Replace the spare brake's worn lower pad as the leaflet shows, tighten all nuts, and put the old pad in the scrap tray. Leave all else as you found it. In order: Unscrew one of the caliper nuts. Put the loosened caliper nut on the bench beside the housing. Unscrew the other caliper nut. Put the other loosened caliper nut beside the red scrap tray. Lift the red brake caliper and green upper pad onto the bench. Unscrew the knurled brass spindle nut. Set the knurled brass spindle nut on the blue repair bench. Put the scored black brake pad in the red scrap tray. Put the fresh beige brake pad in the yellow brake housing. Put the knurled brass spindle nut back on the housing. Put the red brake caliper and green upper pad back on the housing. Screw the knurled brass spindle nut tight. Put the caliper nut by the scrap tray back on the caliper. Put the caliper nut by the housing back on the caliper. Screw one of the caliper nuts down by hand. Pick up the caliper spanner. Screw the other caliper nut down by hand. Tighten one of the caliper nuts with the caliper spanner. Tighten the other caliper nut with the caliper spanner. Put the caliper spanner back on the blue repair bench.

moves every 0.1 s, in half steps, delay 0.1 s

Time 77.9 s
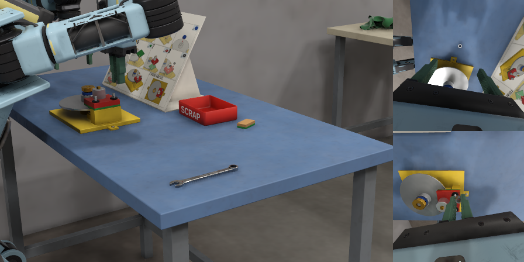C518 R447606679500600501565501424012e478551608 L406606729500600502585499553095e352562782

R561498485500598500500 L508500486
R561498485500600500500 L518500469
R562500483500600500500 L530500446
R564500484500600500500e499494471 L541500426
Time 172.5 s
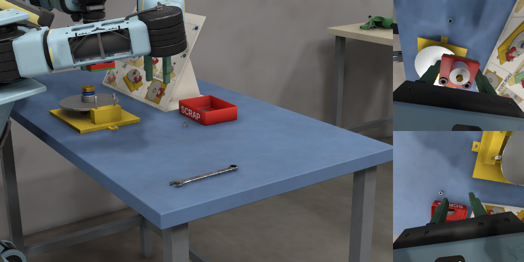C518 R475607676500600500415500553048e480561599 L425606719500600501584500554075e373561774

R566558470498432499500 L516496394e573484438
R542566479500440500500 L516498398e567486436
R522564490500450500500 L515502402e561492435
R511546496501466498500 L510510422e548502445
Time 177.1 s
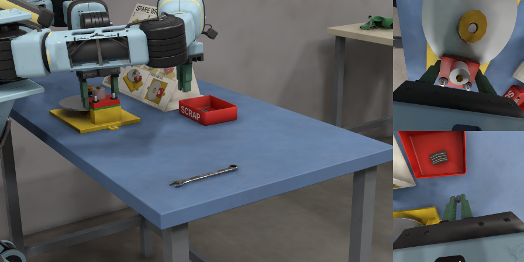C518 R490610669501600500567499426012e481565593 L432623683500600501584499554075e398567751

R500480500500436500500
R500486500500452500500
R500490500500466500500
R500494500500480500500
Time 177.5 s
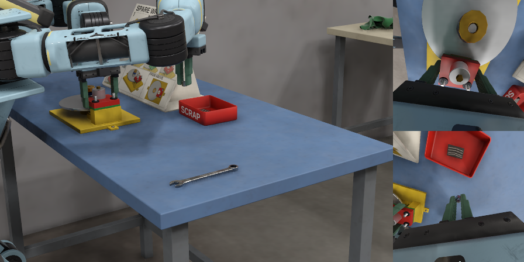C518 R490606669500600500592500462012e481564593 L432623683500600501584499554075e398567751

hold
hold
L500502500499500502519
hold
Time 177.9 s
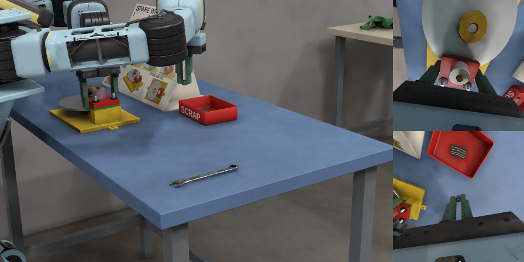C518 R490606669500600500595500467012e481564593 L432623683500600501584500554077e398567751

L500502500
hold
L500498500
L500482500
L500464500
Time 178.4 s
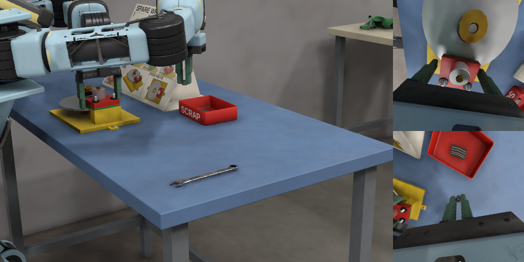C518 R490606669501600500594500467012e481564593 L431624683499600500584500554094e398567751

L502442501
R498500499500498500500 L499426506500494500500
R486500503500494500500 L484434532500464500500
R466500507500488500500 L467456560500432500500e453464552
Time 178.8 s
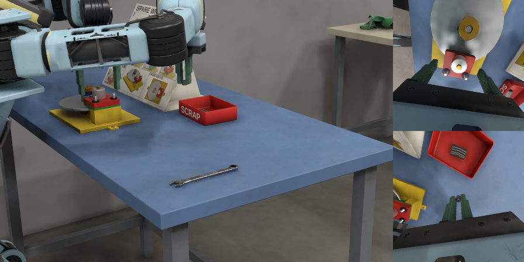C518 R490606669501600500595500468012e481564593 L431610684500600500582500558094e395560754

R441500516500478500500e500496509 L457478579500414500500
R419500519500470500500e499488517 L451494588502410501500
R407498523499468502500 L453498588502410501500
R401502522499466502500 L453502588499410502500
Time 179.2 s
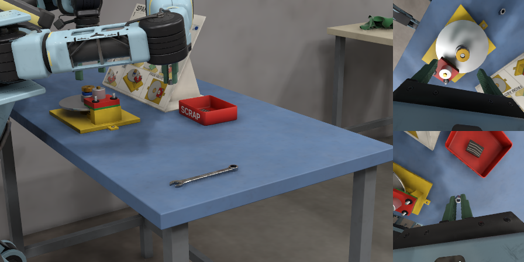C518 R478606672501600500598499482012e481563595 L423606698500600500539500592094e384556765

R401500522499464502500 L451504588499412502500
R401498522500464500500 L450504589502410501500
R405502522500466500500 L453514588502410501500
R418506519499470502500 L456528581500412500500e405516537
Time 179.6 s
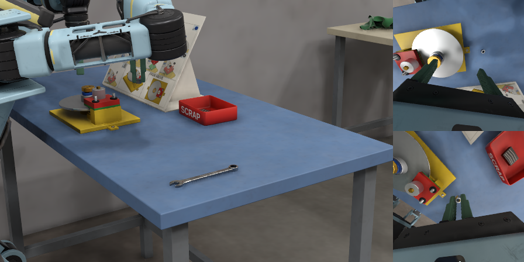C518 R457606676501600500600499509012e480562604 L412606717500600500473500596094e364556777

R434514515499474502500 L461546570500414500500e415520528
R456522511499480502500e500506520 L470558554502420501500e437526518
R479524504 L483562534501432503500
R494520499500498500500 L490558518500444500500
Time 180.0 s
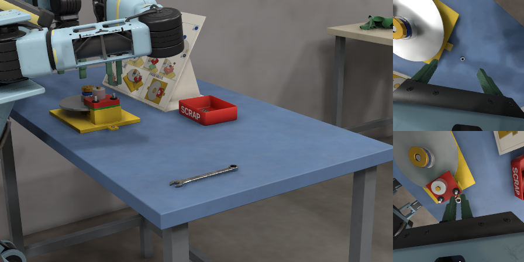C518 R442609679500600500596500528012e479563612 L403616732500600500420500561094e346561784

R500510500 L497544507500458500500
L498532504500472500500
L500516500500486500500
hold
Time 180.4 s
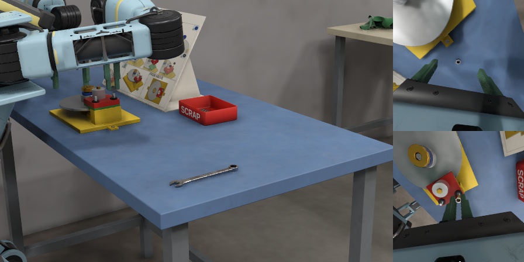C518 R441612679500600500596500529012e479564613 L402626735500600500405500531094e343566785

L500500500
hold
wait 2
R500502500502498501500 L500512500500498500460
R499504502 L500524500500496500460
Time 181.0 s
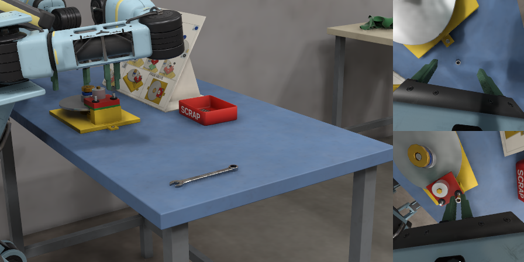C518 R441612679500600500596500529012e479564613 L402626735500600500404500529094e343566785

R499510502 L502534501500496500460
R499516502 L502536501500494500460
R500518500 L500530500501496498464
R500514500 L500520500501498498500e503502497
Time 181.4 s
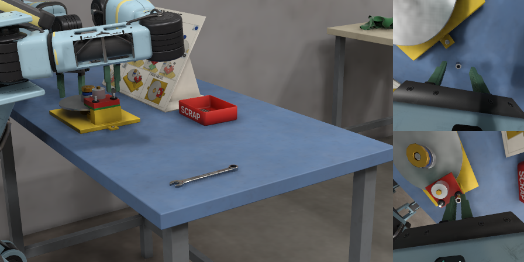C518 R441614680500600500595500530012e479566612 L402633735499600500403499526047e344570785

R500508500 L500508500500498500500
hold
R500504500
hold
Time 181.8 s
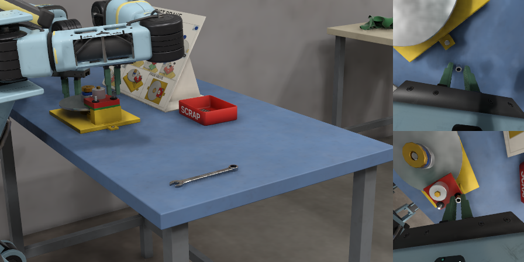C518 R441615680500600501595500530012e479566612 L402636735500600500403500525025e344570784

hold
R500504500500550500500 L500500500500500500474
R500504500502598501500
R500504500502616501500
R500504500500618500500e500494500
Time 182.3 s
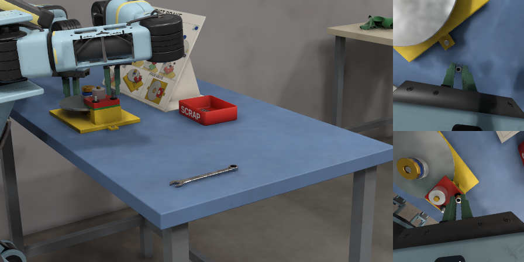C518 R441615680500600501600500495012e479566612 L402635735500600500403500525013e344570785

R500504500500620500500
R500504500502618501500
R500504500501618503500e499488497 L502494501
R500504500501620503500 L502486501
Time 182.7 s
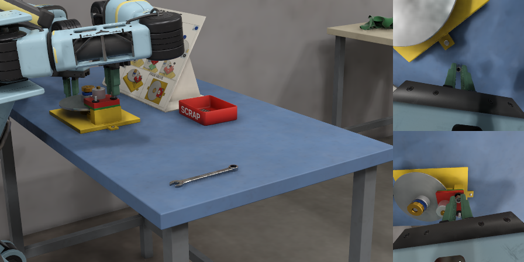C518 R441615680501600501551500414012e479564612 L402635735500600500403500525012e344570785

R500504500502618501500 L500476500
R500504500502618501500 L500466500
R500504500501618503500 L500440500500492500500
R500504500501618503500e499488497 L503414499500482500500
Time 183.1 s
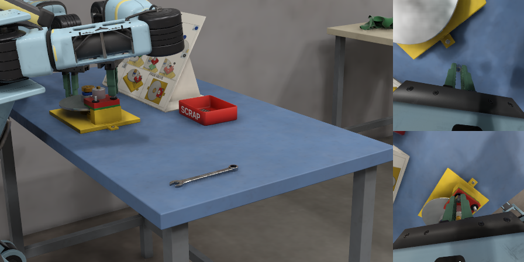C518 R441615680501600501477501403012e479563612 L402630735500600500403500525012e344568785

R500504500502618501500 L504406495500478500500
R501504498500618500500 L506412492499480502500
R501504498502618501500 L510436482499484502500
R501504498502618501500e499490497 L516458474500486500500
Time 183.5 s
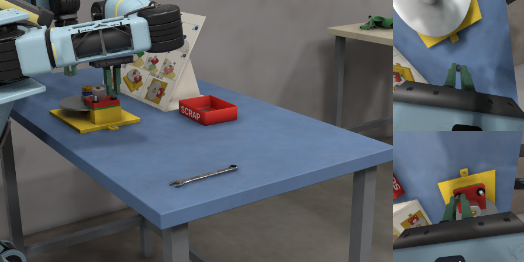C518 R441615680501600501410501456012e479561612 L402611734500600500401500511012e344560784

R501504498501620503500 L516480474500490500500
R501504498499618502500 L511494479500494500500e524484491
R499504497499618502500 L506500487
R499504497499618502500e500486500
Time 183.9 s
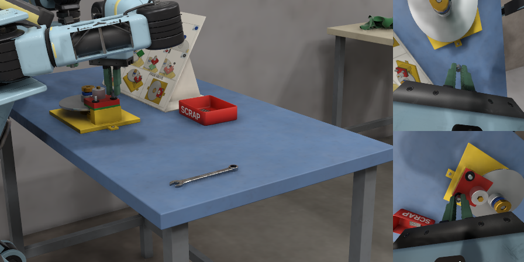C518 R441615680500600501409500541012e478559612 L405606729500600500400500503012e350555782

R498504499499616502500 L500502500
R498504499499618502500
R498504499501618503500e498488499
R498504499501618503500
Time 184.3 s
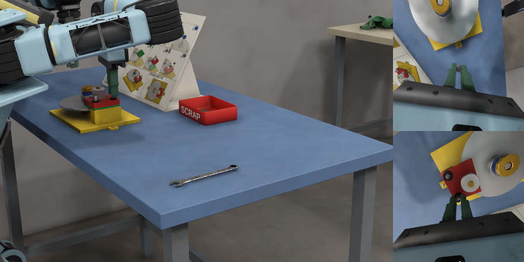C518 R441615680501600501473499596012e478556612 L405606729500600500400500503012e350555782

R498504499501618503500
R498504499499610502500e498488499
R498504499499568502500
R498504499500524500500
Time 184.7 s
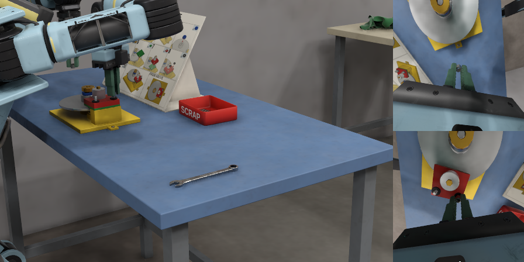C518 R441616680501600501556499583012e477553612 L405606729500600500400500503012e350554782

hold
hold
R500504500500496500515
R500504500499484502510
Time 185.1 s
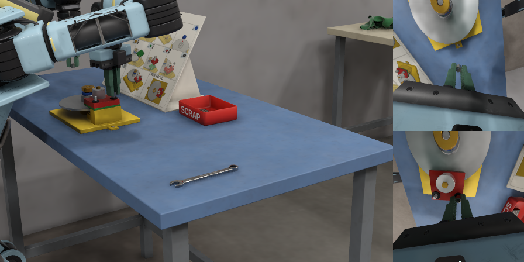C518 R441616680501600501565499576012e477552612 L406606729500600500400500503012e350554782

R500502500500446500500
R500498500500406500500
R500500500500388500500
R500500500500384500500e503508499
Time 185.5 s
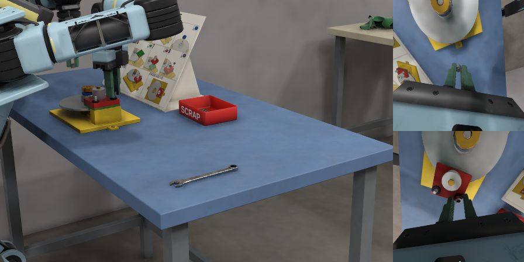C518 R441616680500600501531499595022e478554612 L405606729500600500400500503012e350554782

R500500500501384498500
R500500500501384498500 L500500500
R500500500500384500500
R500500500500384500500
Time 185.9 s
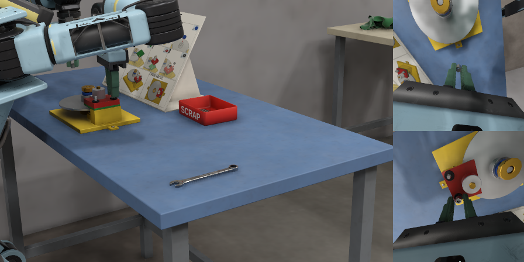C518 R441616680500600501448499585022e478557611 L405606729500600500400500503012e350554782

R500500500499386497500e502508501
R500500500499386497500
R500500500500384500500
R500500500500382500500e501506498
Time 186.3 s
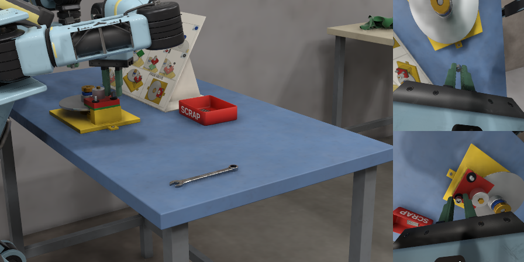C518 R441616680501600501401501516022e479560612 L405606729500600500400500503012e350555782

R500500500500384500500
R500500500498384499500
R500500500498386499500
R500500500501386498500
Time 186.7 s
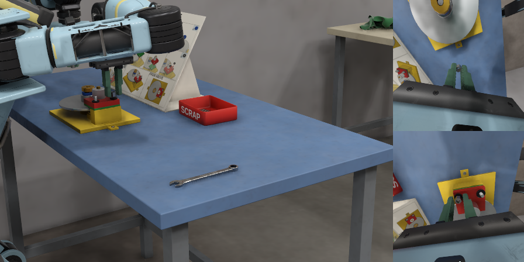C518 R441616679500600501424501435022e479562612 L406606729500600500400500503012e350555782

R500500500500384500500e501504498
R500500500500384500500
R500500500500384500500
R500502500498386499500
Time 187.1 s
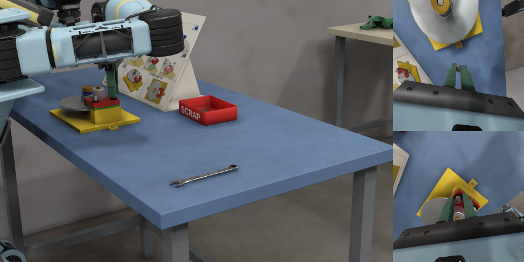C518 R441616680500600501501501400022e479563612 L406606729500600500400500503012e350554782

R500500500499384497500
R500500500501384498500
R500500500500384500500e500500500
R500500500498392499500
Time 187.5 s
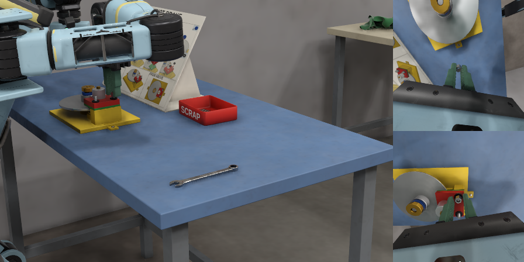C518 R441616680500600501583500444022e479566612 L406606729500600500400500503012e350555782

R500500500500432500500
R500500500500476500500
R500500500
hold
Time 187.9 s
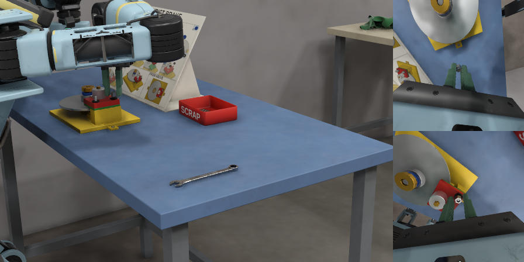C518 R441616679500600501598500483022e479566612 L406606729500600500400500503012e350555782

hold
hold
R500500500500504500478
R500500500500516500500
R500500500500554500500
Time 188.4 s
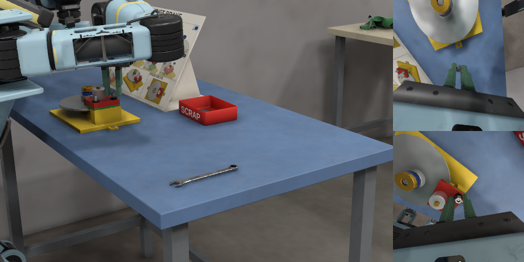C518 R441616680500600501598500481014e479566612 L406606729500600500400500503012e350555782

R500500500500594500500
R500500500502612501500e501494498
R500500500502614501500
R500500500502616501500e499488497
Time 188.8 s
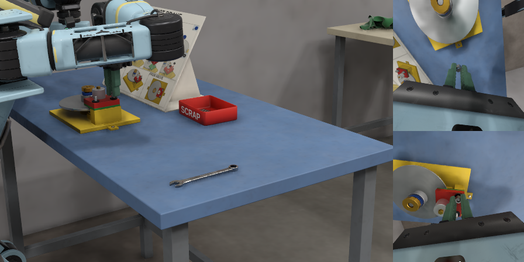C518 R441616680501600501563500422012e479565612 L405606729500600500400500503012e350556782

R500500500502616501500
R500500500501618503500
R500500500501616503500
R500500500502616501500e498486499
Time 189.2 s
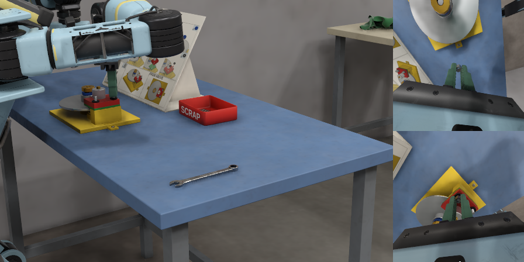C518 R441616680500600501481501402012e479564612 L406606729500600500400500503012e350555782

R501500498502616501500
R501500498502618501500
R501500498502616501500e499490497
R501500498501616503500
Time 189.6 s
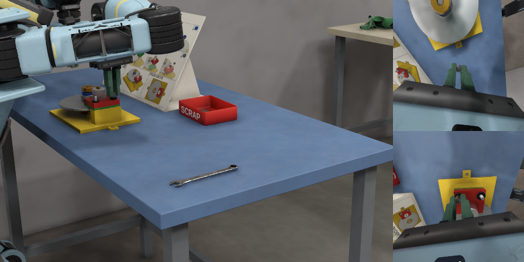C518 R441616680501600501419501441012e479562612 L405606729500600500400500503012e350554782

R501500498501618503500
R501500498500616500500e501490498
R499500497500616500500
R499500497499616502500
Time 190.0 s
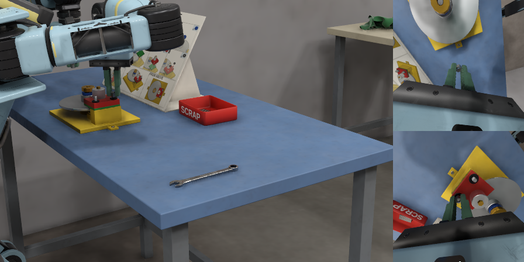C518 R441616680500600501406500535012e479559612 L405607729500600500400500503012e350556782

R499500497499616502500e498482499
R499500497500614500500
R498500499499616502500
R498500499501616503500
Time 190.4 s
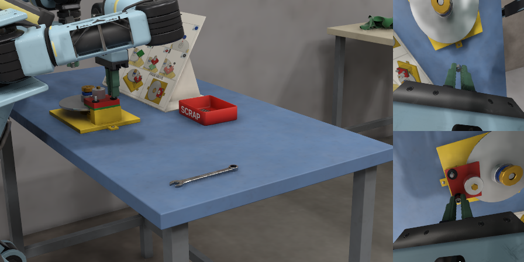C518 R441616680501600501456499590012e478557612 L406606729500600500400500503012e350555782

R498500499502614501500e496482498
R498500499501614503500
R498500499501608503500
R498500499500568500500
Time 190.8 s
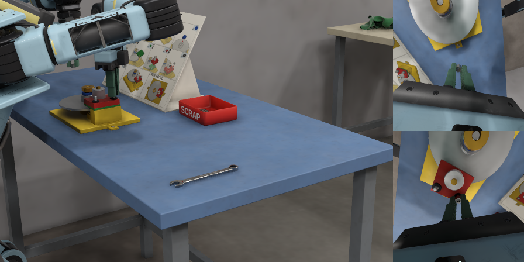C518 R441616680501600501540499592012e477554612 L405606729500600500400500503012e350555782

R498500499500524500500
hold
hold
R498500499500496500514
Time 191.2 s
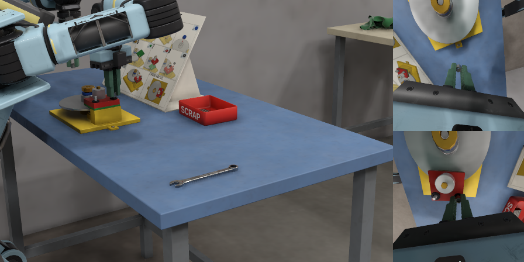C518 R441616680501600501566499575012e477553612 L406606729500600500400500503012e350555782

R498500499500484500510
R500500500500446500500
R502500501500406500500
R502500501500388500500e503510499
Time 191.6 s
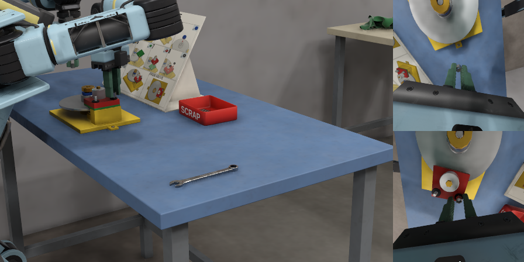C518 R441616679500600501543499590022e477554612 L405606729500600500400500503012e350555782

R500500500500384500500
R500500500501384498500
R500502500501384498500
R500500500498386499500e502508501
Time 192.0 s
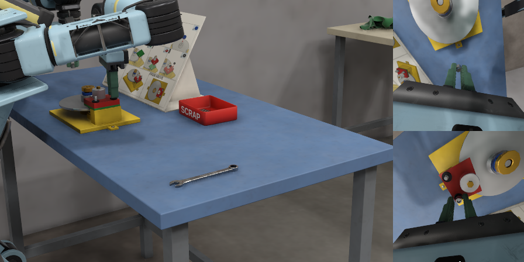C518 R441616680500600501449499586022e478558611 L406606729500600500400500503012e350555782

R500500500498386499500
R500500500501384498500
R500500500500384500500
R500500500500386500500e500504500
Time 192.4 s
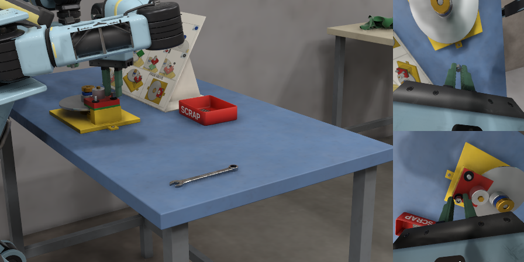C518 R441616680500600501404500527022e479559612 L406606729500600500400500503012e350555782

R500500500500386500500
R500500500501384498500
R500502500499384497500
R500500500499384497500
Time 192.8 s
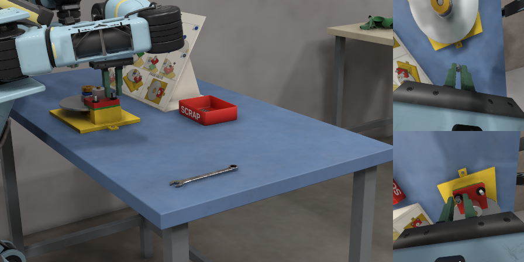C518 R441616680500600501417501444022e479561611 L406606729500600500400500503012e350555782

R500500500500386500500
R500500500500384500500
R500500500498384499500e502504501
R500500500498384499500
